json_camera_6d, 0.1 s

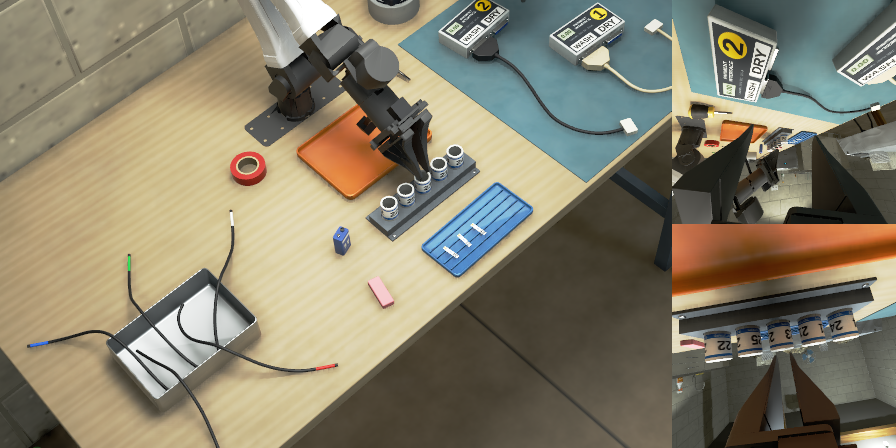R 140 -90 1855, 65 76 5, 70 -62 36, 16. L 298 -412 1989, -9 94 33, 83 26 -50, 75. Camera 1538, -10 -57 -81
{"right": {"position": [0.140, -0.090, 1.855], "rotation": [-0.304, 0.199, 0.932, 0.697, -0.621, 0.360], "gripper": 0.016}, "left": {"position": [0.298, -0.412, 1.989], "rotation": [0.552, -0.231, 0.802, 0.829, 0.259, -0.496], "gripper": 0.075}}

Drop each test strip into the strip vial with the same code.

{"right": {"position": [0.152, -0.087, 1.836], "rotation": [-0.357, 0.134, 0.925, 0.698, -0.620, 0.359], "gripper": 0.016}, "left": {"position": [0.298, -0.412, 1.989], "rotation": [0.552, -0.230, 0.802, 0.829, 0.259, -0.496], "gripper": 0.075}}
